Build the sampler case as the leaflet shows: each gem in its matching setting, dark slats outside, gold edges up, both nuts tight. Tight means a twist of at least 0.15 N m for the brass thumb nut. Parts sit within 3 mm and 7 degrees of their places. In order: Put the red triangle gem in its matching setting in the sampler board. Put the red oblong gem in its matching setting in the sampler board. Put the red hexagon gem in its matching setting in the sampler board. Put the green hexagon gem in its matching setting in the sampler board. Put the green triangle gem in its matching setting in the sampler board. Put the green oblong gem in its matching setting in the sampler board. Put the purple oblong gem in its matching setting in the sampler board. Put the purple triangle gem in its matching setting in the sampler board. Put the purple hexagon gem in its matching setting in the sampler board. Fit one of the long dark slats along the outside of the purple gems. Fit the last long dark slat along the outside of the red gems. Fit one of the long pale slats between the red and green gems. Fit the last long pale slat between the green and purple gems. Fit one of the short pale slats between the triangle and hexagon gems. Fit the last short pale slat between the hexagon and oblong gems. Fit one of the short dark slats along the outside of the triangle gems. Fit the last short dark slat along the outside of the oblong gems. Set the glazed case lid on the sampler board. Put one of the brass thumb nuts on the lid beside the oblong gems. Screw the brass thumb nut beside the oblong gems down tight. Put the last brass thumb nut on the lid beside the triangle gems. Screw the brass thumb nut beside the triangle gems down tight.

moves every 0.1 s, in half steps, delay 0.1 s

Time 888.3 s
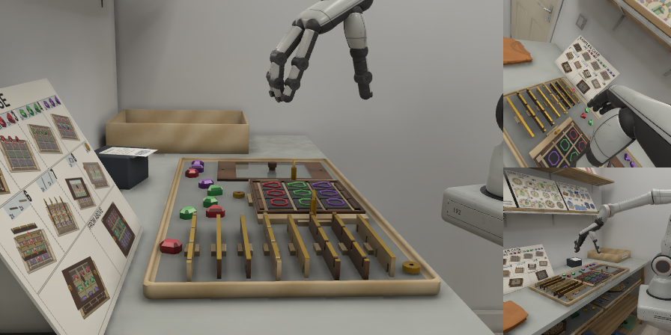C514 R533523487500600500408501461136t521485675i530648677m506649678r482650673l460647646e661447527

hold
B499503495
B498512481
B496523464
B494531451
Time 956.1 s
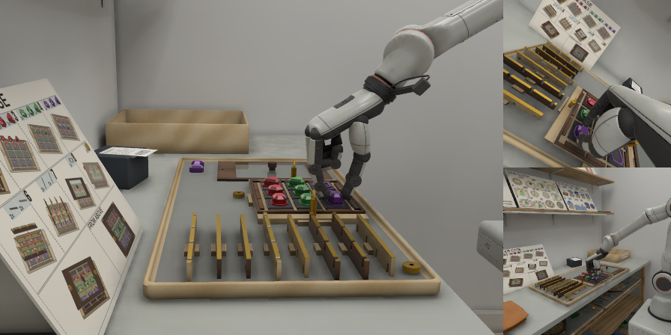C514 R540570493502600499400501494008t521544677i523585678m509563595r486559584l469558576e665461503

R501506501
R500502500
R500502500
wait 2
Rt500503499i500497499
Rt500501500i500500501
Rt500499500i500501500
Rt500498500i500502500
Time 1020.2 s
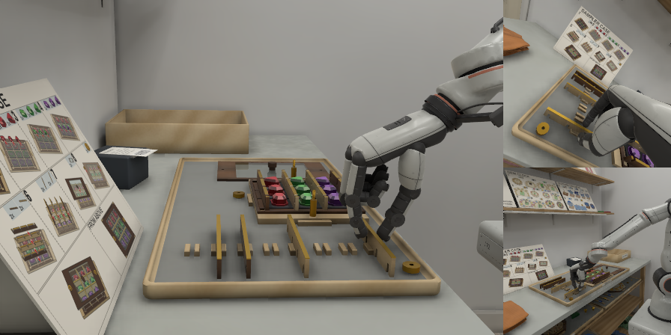C514 R549572447491600500400491499003t521548677i522584678m508562605r486557594l470555585e661460505

Rt500505500i500496500
Rt500505500i500496500
Rt500504500i500496500
Rt500505500i501495500
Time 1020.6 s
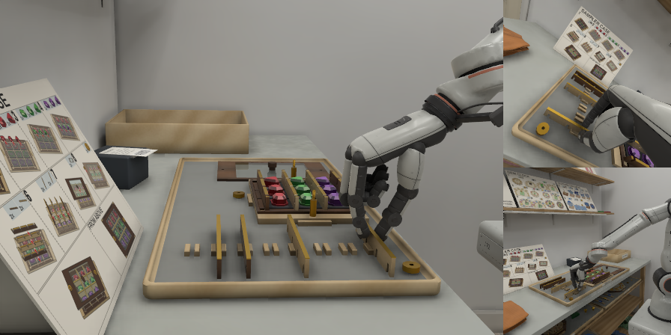C514 R549572447491600500400491499000t521554677i523580678m508562605r486557594l470555585e661460505

Rt501503499i501496499
Rt501509497i502491497m501500497r500500497l500501497
Rt501514494i502486494m501500495r500500496l501500496
Rr500500496l501501496
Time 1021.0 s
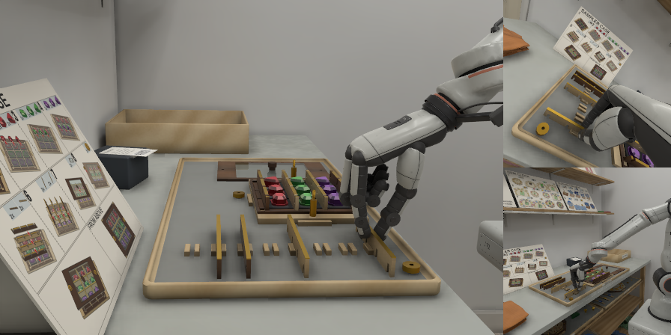C514 R549572447491600500400491499000t522555677i523578678m509562604r486557593l470555584e661460505

Rt501516495i502485495m500500495r500500496l501501496
R500496500m500500496r500500496l501501496
R500492500t502515495m500500496r500501496l500501497
R501480501m500500496r500501496l500501497
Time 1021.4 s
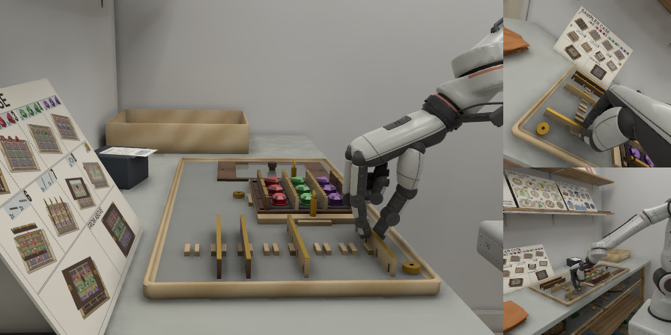C514 R549572447491600500400491499000t521556676i523578678m509562598r486557587l470557578e661460505

R500466506500502500500
R496444516500510500500m500500496r499501496l500501497
R493428530500520500500m500500496l500501497
R486436557499536499500
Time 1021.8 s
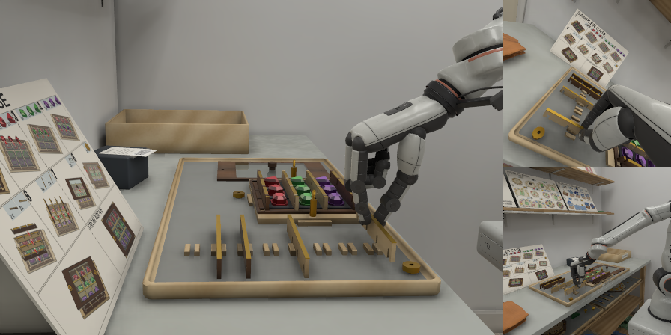C514 R548564448491600500400491503000t521556676i523577678m509562593r486558583l470558575e664461507

R476456581501552499500m500501497r500502498l500501499
R470478598501564499500
R469494605501570499500
R468500609503572500500
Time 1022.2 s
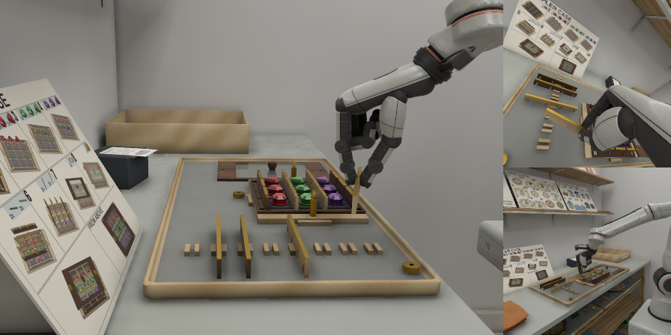C514 R544554464491600502408491538000t521556676i523577678m509563589r486560580l469559572e666461507

R468502606504572499500
R468502609504572499500
R466502610504574499500
R468502606506572500500
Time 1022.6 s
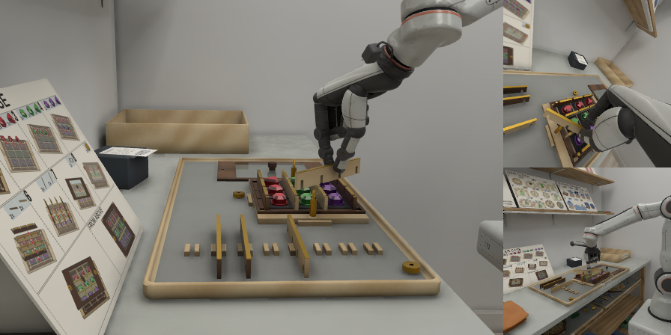C514 R537554488495600505441493580000t521556676i523577678m509563589r486560580l469559572e654460501

R468504606506570500500
R473516592504560499500
R480528571504546499500
R489530542503526500500
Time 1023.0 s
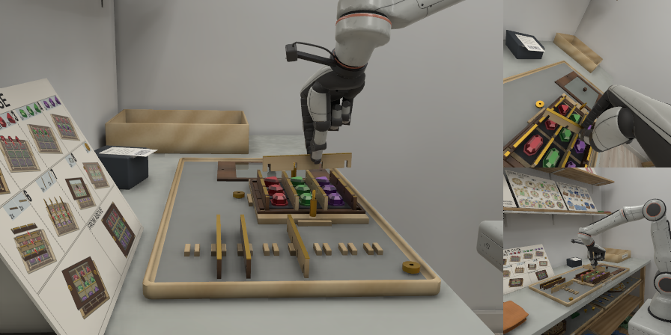C514 R531555509498600507487492599000t521556676i523577678m509563589r486560580l469559572e637463497

R496522521503512500500
R501510507
R501502501
R501500501501500501500
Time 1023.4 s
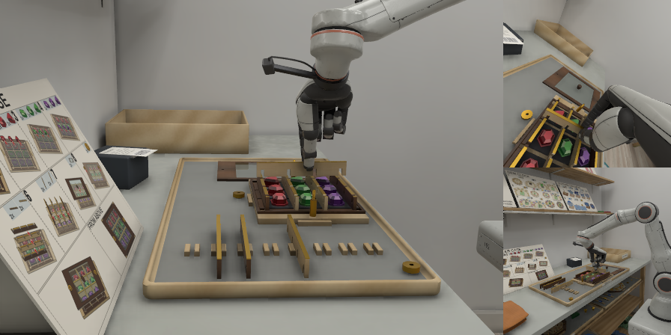C514 R529560515500600509499491600000t521556676i523577678m509563589r486560580l469559572e630465497

hold
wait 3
R503498500
hold
R503498500
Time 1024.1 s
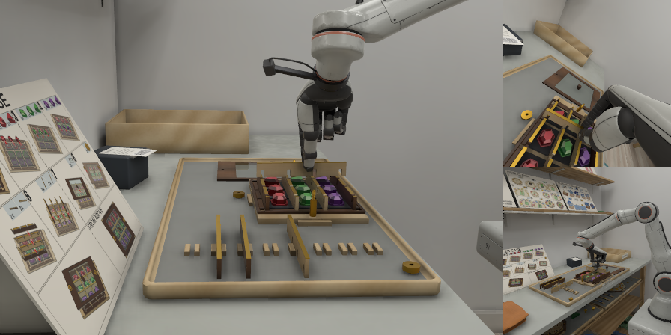C514 R529560515499600509499491600000t521556676i523577678m509563589r486560580l469559572e630465497

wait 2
R500498500501502501500
R500498497504504504500
R500502497
R500506500
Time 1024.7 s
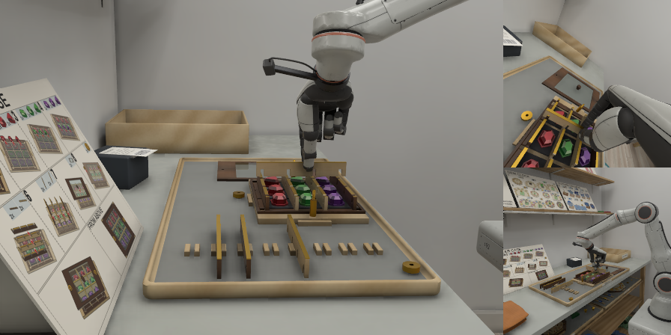C514 R529560515498599511501489599000t521556676i523577678m509563589r486560580l469559572e630465496

R501508501
R503510503
R501514501
R501514501
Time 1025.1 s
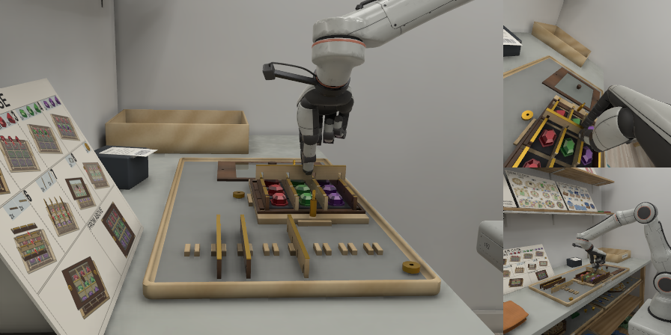C514 R529562515498599511501489599000t521556676i523577678m509563589r486560580l469559572e629465496

R501512501
R501512501
R501514501
R501514501
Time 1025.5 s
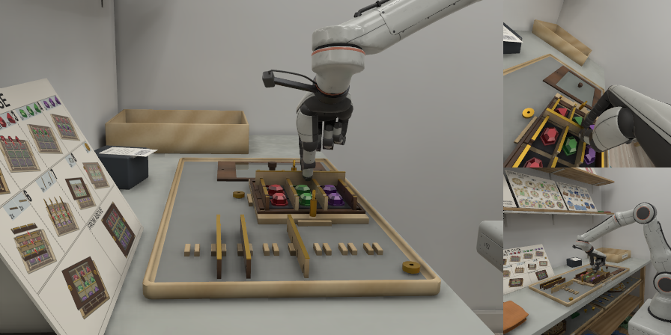C514 R529565515498599511501489599000t521556676i523577678m509563589r486560580l469559572e628466496

R503510500
R503508500
hold
hold
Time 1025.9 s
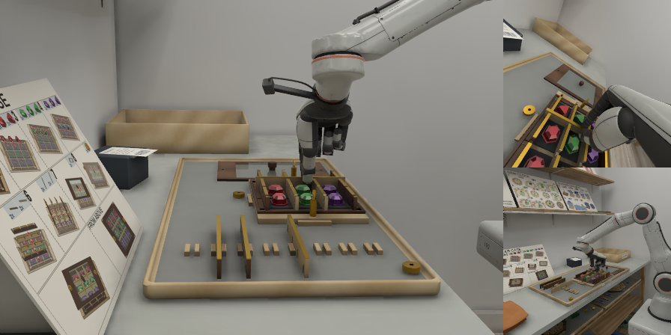C514 R529568515498599511501489599000t521556676i523577678m509563589r486560580l469559572e627466495

hold
R501500501t501507498i501492497
Rt500501500i500499500
Rt500499500i500501500
Rt500499500i500502500
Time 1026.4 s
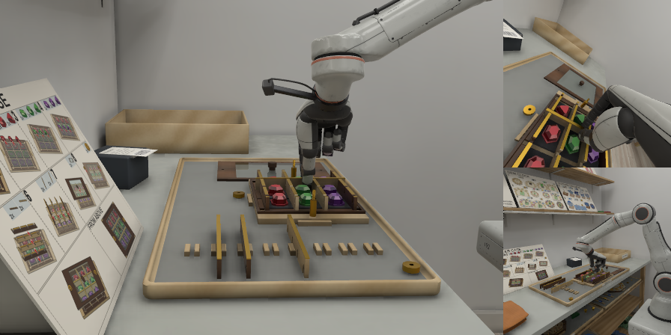C514 R529569515498599511501489599000t521555677i523578678m509563589r486560580l469559572e627466495

Rt500498500i500502500
Rt500497500i499503500
Rt500493500i499507500m500501504r500500504l501498503
Rt501492500m500499506r500498505l501496505
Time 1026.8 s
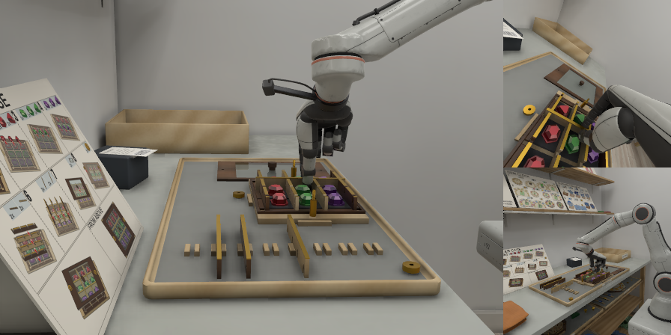C514 R529569515498599511501489599000t521554676i523579678m509563589r486560580l469559572e627466495

Rt501491501i499507500m499499511r500496506l501497507
Rt501491501i499507500m499499509r500498507l500499504
R500492500t501491502m499501506r500499506l500500503
R500480500t501491502i499506501m500500503r500501505l500500502
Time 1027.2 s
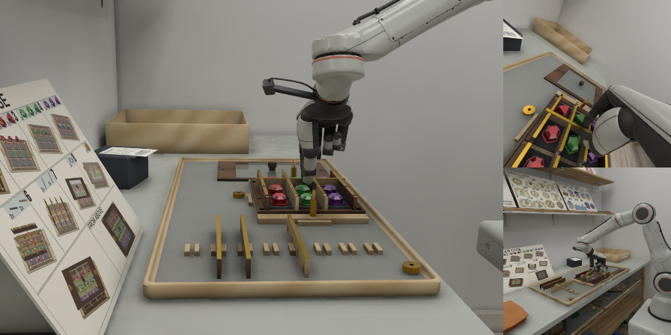C514 R529568515498599511501489599000t521551675i523583677m509562600r486557587l469556579e627466495

R501462499t501492502i499504502m500500503r500500503l501500502
R501444496500498500500i500498501r500500503l501500502
R500444480500488500500t500503500i501496500m499500502l501500503
R496464456500472500500t500506500
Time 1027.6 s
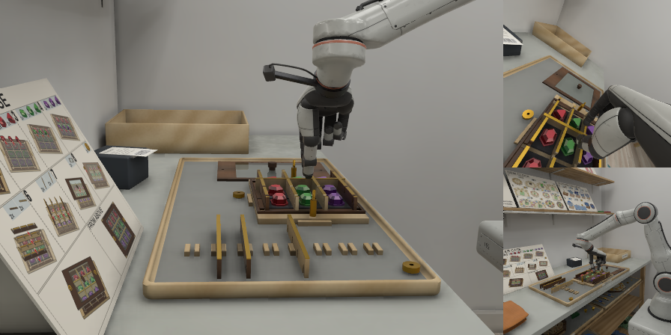C514 R529561514498599511500489599012t522542677i522589679m509562604r486557593l470556582e630465496

R493484431500454497500
R490494408499440499500i500499500
R490496397499432501500i499499500m501500500
R487498391499428501500
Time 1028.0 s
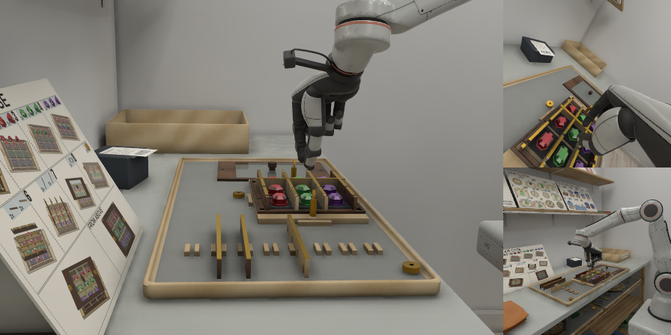C514 R527556500496599510469489594004t522548677i523585678m508562605r486557594l470556584e638463496

R487498391497428500500t499501499
R487498388496426499500
R489498390497426500500
R486502393496428501500
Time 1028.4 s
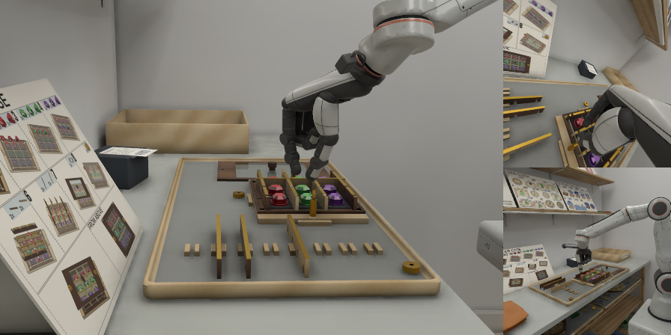C514 R523556476493599507424490564003t521549676i522584678m509562605r486557594l470556584e645461496

R487514394494430500500
R487530405496436499500
R490536422496448501500
R494530449494464503500
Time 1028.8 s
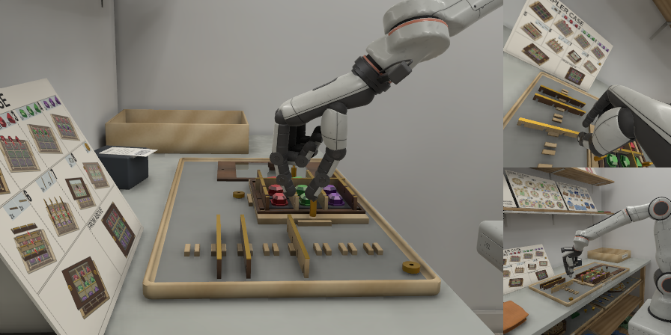C514 R520559452492600504402492517003t521549676i522584678m509562605r486557594l470556584e644462495

R497518475496480501500
R499508493
hold
hold
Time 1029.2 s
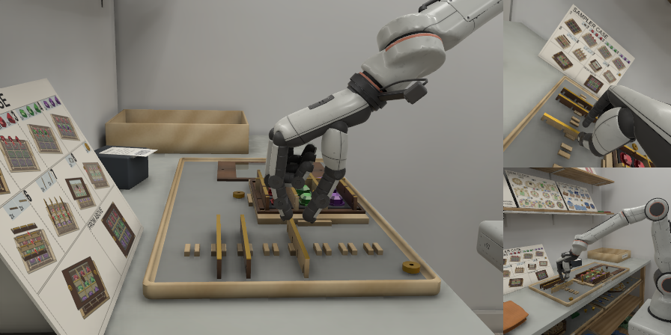C514 R519564444492600501400492500003t521549676i522584678m509562605r486557594l470556584e641462494

hold
R501498501
R501506501
R501518501497498500500
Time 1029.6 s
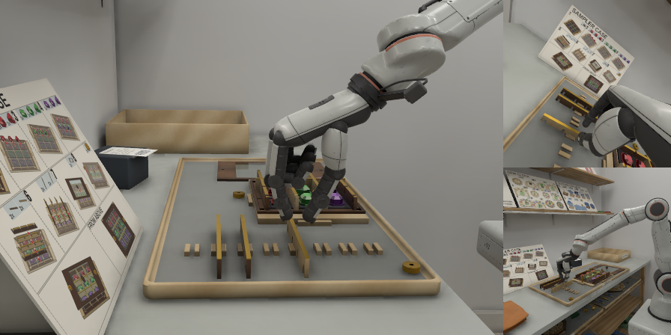C514 R519564444491600500400491500003t521549676i522584678m509562605r486557594l470556584e642462494

R500528503
R500528503
R501522501
R501514501
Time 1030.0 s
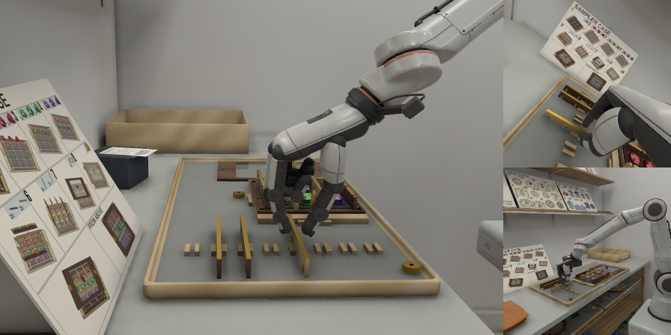C514 R519570444492600499400492499003t521549676i522584678m509562605r486557594l470556584e640463493

R501506501
hold
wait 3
Rt500504500i501495500
hold
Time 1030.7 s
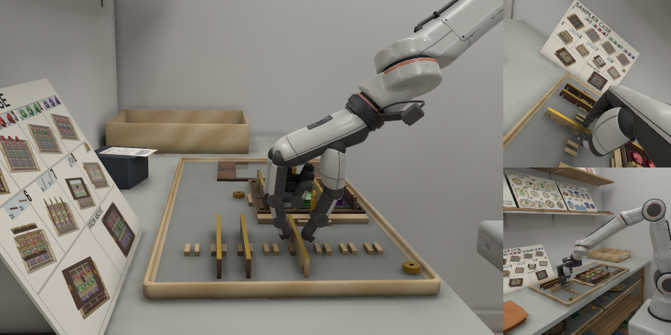C514 R519572444491600499400491499003t521549676i522584678m509562605r486557594l470556584e639463493

Ri501495500
Rt500503500i500495500
Rt500503500i500495500
Rt500501500i500499499
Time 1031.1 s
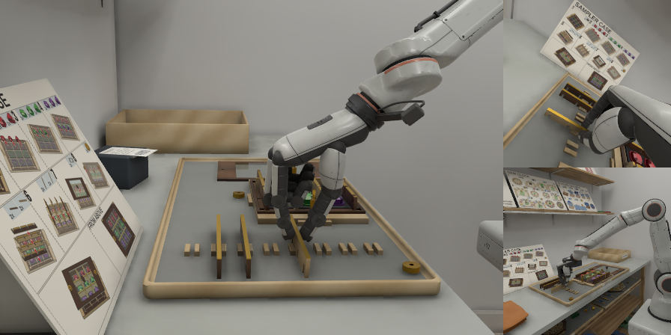C514 R519572444491600499400491499000t521553676i523579679m509562605r486557594l470556584e639463493

Rt500504499i501494498m500500499r500500499
Rt501510497i502489496m500499495r500500496l500500497
Rt502514495i503485495l501500496
Rm500500495r500500496l501501496
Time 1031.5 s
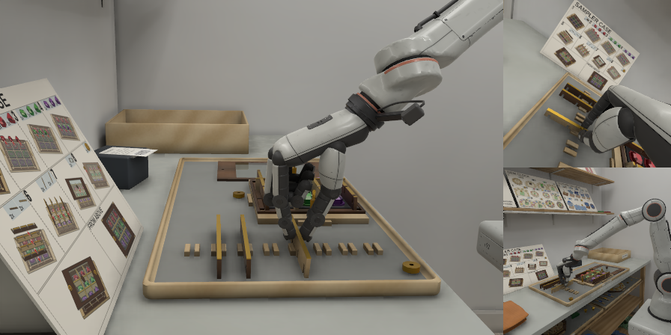C514 R519572444491600499400491499000t521554677i523577678m509562603r486557593l470556583e639463493

Rt501514495i502485494m500500496r500500496l501501496
R501494501m500500496r500500496
R501484501i502485495m500500496r500501496l500501497
R501472501m500500496r499501496l500501497
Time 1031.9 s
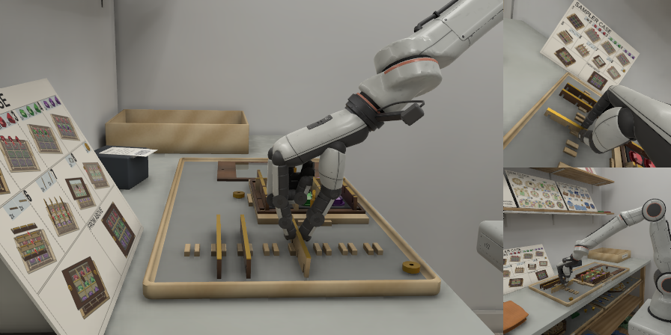C514 R519572444491600499400491499000t521554676i523576678m509562597r487557587l470557578e639463493

R503454508500506500500m500500496r499501496l500501497
R504432518500514500500m500500496r499501496l500501497
R509426534500528500500
R513444555500544500500m500501497r500502498l500501498
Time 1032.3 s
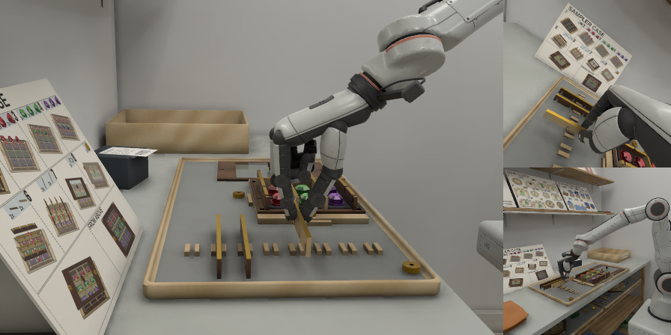C514 R519562446491600499401491505000t521554676i523576678m509562592r486558582l469558574e643462495

R516468572500558500500
R517486582501568499500
R516496586503572497500m500501499r499502499
R516500586503570497500
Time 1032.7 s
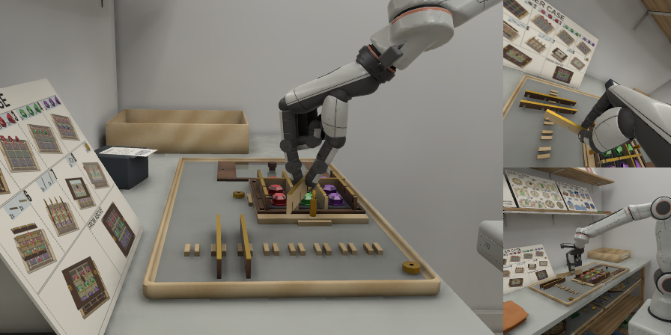C514 R522554461491600502411491545000t521554676i523576678m509563589r486559580l469559572e647461497

R517502588504572499500
R517502588504572499500
R516502586503572497500
R517502588503572497500
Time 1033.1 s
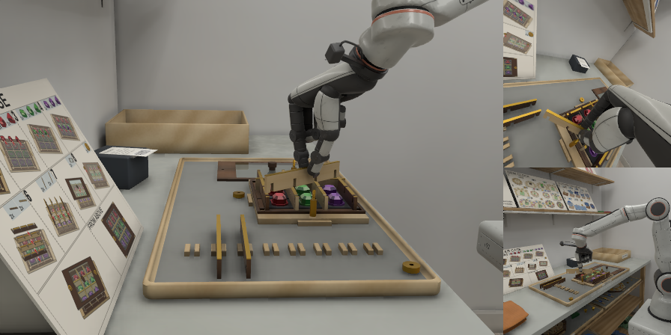C514 R526554480493600506446492584000t521554676i523576678m509564589r485561580l469559572e641462495

R514510579503564497500
R510522564503552497500
R507530544503536497500
R504528524503518497500
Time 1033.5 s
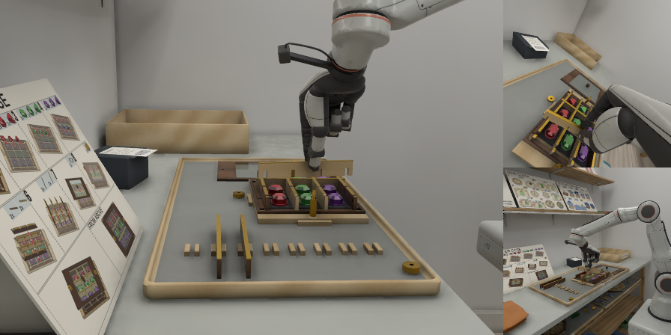C514 R529556496497600507491492599000t521554676i523576678m509564589r485561580l469559572e632464493

R504518510501508499500
hold
R501500501503500500500
hold
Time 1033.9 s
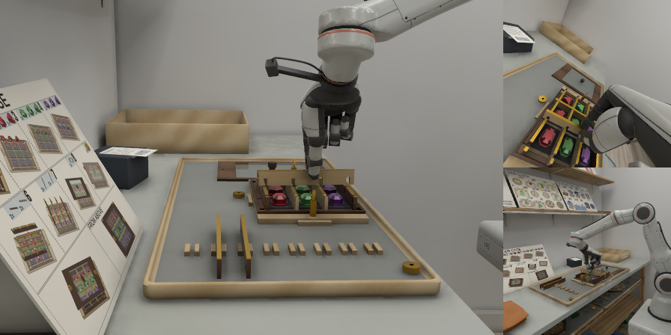C514 R530560499499600508500492600000t521554676i523576678m509564589r485561580l469559572e629466493

hold
R501498504501502501500
R500498506506506503500
R501502504
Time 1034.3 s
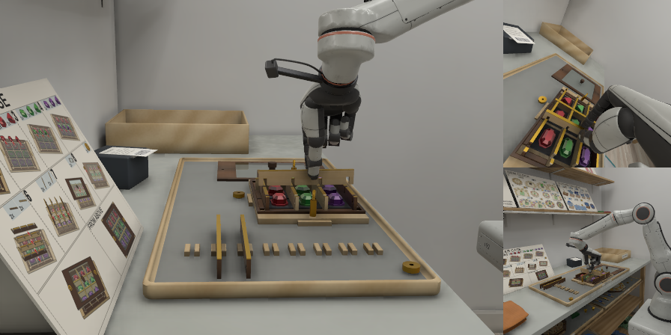C514 R530560500499600510500490600000t521554676i523576678m509564589r485561580l469559572e628466492

R501504501
R501508501
R501512501
R501514501
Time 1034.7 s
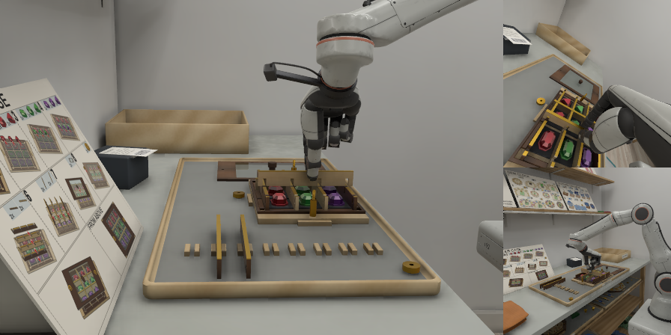C514 R529561500498599512502488599000t521554676i523576678m509564589r485561580l469559572e627466492

R501514501t503514496
R501514501
R501512501
R501510501
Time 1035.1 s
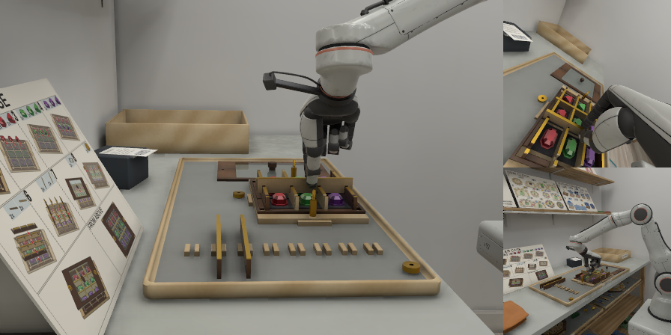C514 R529565500498599512502488599000t521554676i523576678m509564589r485561580l469559572e626467491

R501512501
R501516501
R501516501
R500506503
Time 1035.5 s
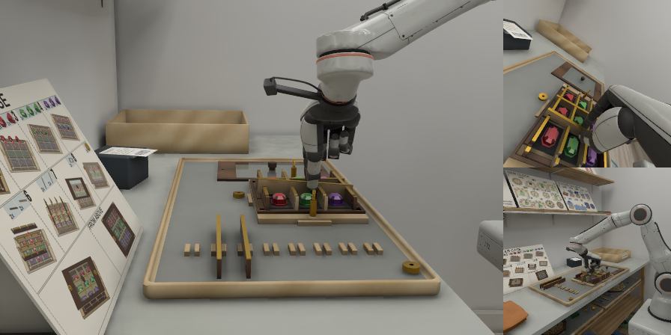C514 R530568500498599512502488599000t521554676i523576678m509564589r485561580l469559572e625467491

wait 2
R501500501t502511497i502489496
Rt501504499i501496499
Rt500499500i500501500
Rt500498500i500501500
Rt500498500i499502500
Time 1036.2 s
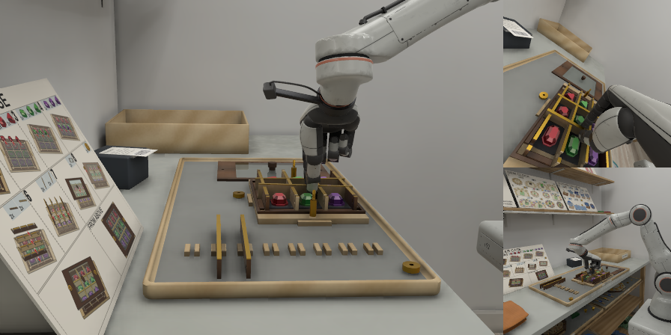C514 R530568500498599512502488599000t521554676i523577679m509564589r485561580l469559572e625467491

Rt500497500i499502500
Rt501493500i499507499m500499502r500499502l500499502
Rt501492501m500500503r500498506
R500500500t501491501m500498510r500498505l501497507
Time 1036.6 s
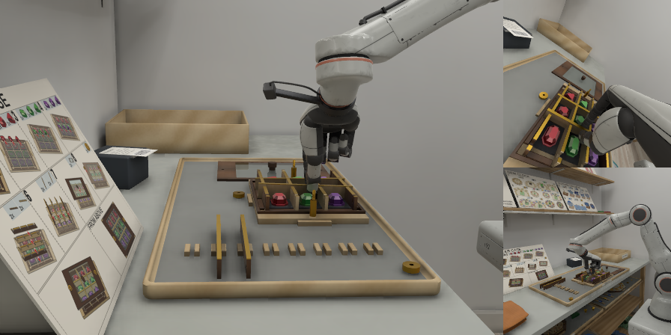C514 R530568500498599512502488599000t520553675i523579678m509564589r485560580l469559573e625467491

Rt501490502m500499506r500498510l501499504
R500498500t502489502i499503501m499499509r500499507l501498507
R500488500t502489503m499500508r500499506l501499506
R499476499t503489503r500500503l501498504
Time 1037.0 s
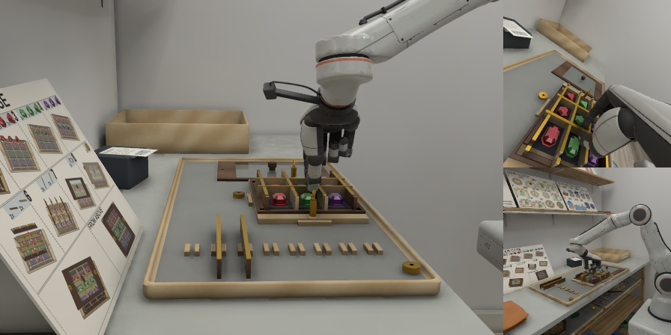C514 R530568500498599512502488599001t520550675i522583677m509562598r486557591l469557579e625467491

R499464496499498501500t503490503l501500502
R496460490500494500500i500499500m500500501
R483470472500480497500t500503500
R469490449500464494500t499508499l500500501
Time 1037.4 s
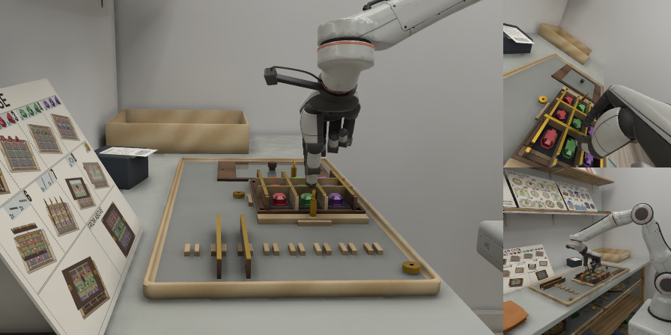C514 R529562499498599512500488599013t523539678i522585678m509562605r486557594l470555584e627466491

R455498427501448493500t498508498
R446498410500436492500t499505499
R440496401501430493500
R439498400501428493500
